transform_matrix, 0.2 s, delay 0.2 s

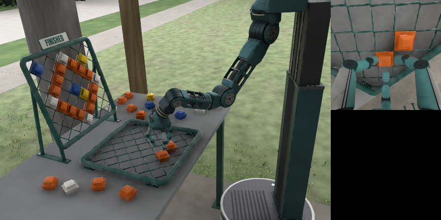R 541 285 76, 0 0 -100, -100 10 0, 43, tips 0 -30 152, 27 16 151, -24 14 151. Base. Camera 335 1429 803, 14 -89 -43, -99 -12 -7
matrix: -0.096 -0.995 0.004 0.541 -0.995 0.096 0.001 0.285 -0.002 -0.004 -1.000 0.076; gripper: 0.043; thumb: 0.000 -0.030 0.152; index: 0.027 0.016 0.151; middle: -0.024 0.014 0.151
base: 0.000 0.000 0.000

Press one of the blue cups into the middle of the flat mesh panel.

matrix: -0.339 -0.941 0.000 0.530 -0.941 0.339 -0.001 0.196 0.001 -0.001 -1.000 0.082; gripper: 0.062; thumb: 0.000 -0.039 0.153; index: 0.034 0.020 0.152; middle: -0.034 0.020 0.152
